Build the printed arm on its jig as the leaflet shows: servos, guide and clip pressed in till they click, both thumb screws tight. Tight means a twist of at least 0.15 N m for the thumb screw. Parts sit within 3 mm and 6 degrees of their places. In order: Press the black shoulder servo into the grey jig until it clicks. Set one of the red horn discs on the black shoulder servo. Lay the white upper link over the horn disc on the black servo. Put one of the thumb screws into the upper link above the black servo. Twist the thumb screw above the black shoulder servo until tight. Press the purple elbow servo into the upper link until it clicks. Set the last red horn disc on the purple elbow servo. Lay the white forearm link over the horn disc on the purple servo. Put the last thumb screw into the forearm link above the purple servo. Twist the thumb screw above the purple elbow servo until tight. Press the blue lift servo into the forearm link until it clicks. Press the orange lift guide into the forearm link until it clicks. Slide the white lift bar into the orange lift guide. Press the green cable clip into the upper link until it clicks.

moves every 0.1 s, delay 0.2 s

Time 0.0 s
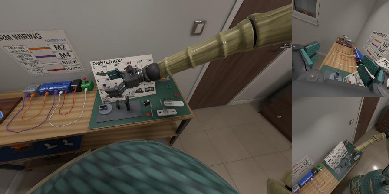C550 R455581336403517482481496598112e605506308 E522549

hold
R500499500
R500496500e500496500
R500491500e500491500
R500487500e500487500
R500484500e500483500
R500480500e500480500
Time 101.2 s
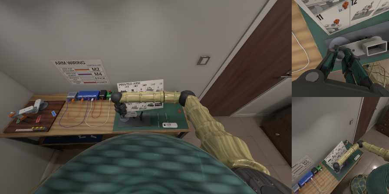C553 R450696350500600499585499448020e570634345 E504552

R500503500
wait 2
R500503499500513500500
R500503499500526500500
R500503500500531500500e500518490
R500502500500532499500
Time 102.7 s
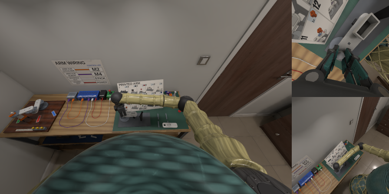C553 R450696350500600499538499407020e570642340 E504552

R500499500
hold
hold
hold
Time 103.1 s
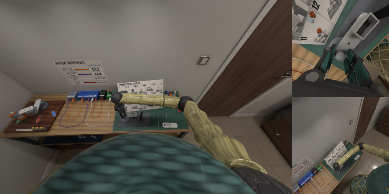C553 R450696350500600499536499407034e570643340 E504552

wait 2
R504487501500499499500
R510475503501497498500
R524473509502494496500e516482509
R538479514503491493500e525479508
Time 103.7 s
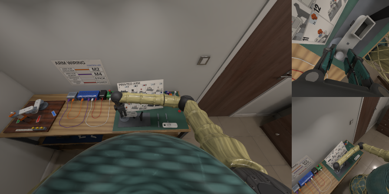C553 R452690351501600500538500407034e572639341 E504552

R546485518503489492500e530476507
R548489519504488492503e534475505
R548491519505488492500
R547491518505488492510
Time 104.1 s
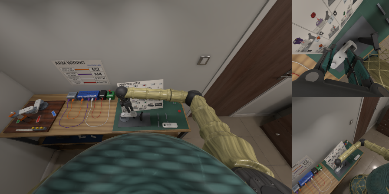C553 R471683358511599507552500415035e584630344 E504552

R548493517505489492500
R549493518505489492503
R549493517506488493500e538478494
R548494517506488493507e539480491
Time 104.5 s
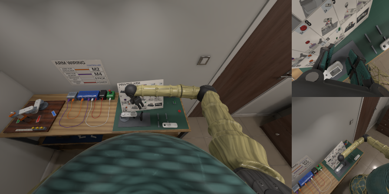C553 R492680366520596517566500425048e600618344 E504552

R549495516506488493500e539479489
R548494516507488494503e540476487
R548494516507489495500e542479483
R548494517507489495507
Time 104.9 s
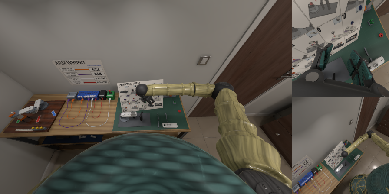C553 R513677373525592531579500439059e618608339 E504552

R549495517508488495500
R548494517508488495500
R547495517508488496500
R546496519508488496500
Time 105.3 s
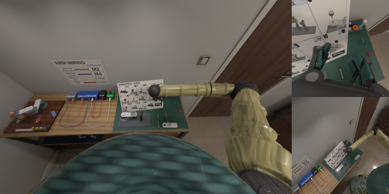C553 R535675380524586546589499454066e636599329 E504552

R545497523509488496500e538489467
R542500528509487497500
R533507535509487498500
R524511542509487498500
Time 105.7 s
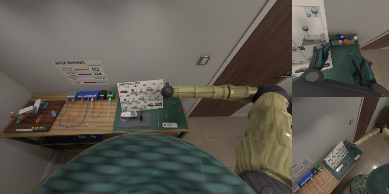C553 R554674390518578560596499472066e652594315 E504552

R516515546509488499500
R511517547509489499500
R508519546508489499500
R506522542507490500500e494515503
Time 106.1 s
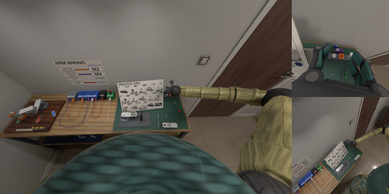C553 R563680410508569572599499489066e655594312 E504552

R503522532506492501500
R500520521504494501500
R499512510
hold
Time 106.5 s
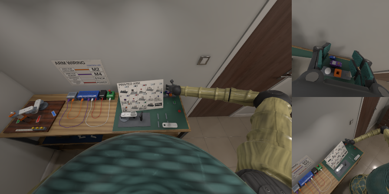C553 R565690424499563578600499502066e652600313 E504552

hold
hold
R500510500501500500482
R501519500501501501500
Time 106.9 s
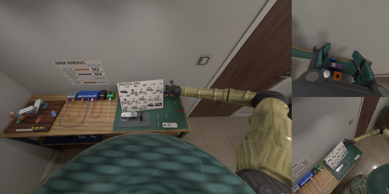C553 R565691425499562578600500502066e651601314 E504552

R500520500
R499516500
R499515499
R500514499
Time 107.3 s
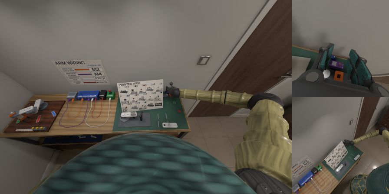C553 R565699425499562579600501501048e650606314 E504552

R500514499
R500513500
R500507500
R499502500
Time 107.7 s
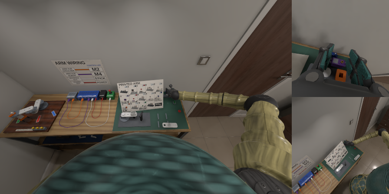C553 R565705425499562579600501501048e648609314 E504552

hold
R499500500500500500460
R500500500500500500460
R500500500500500500460
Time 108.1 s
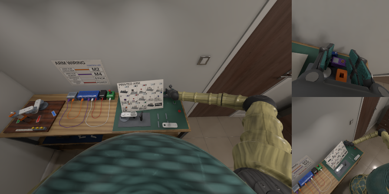C553 R565705425499562579600501501044e648609314 E504552

R500500499500500500490
R499499499500500500490
R499500500500500500490
hold
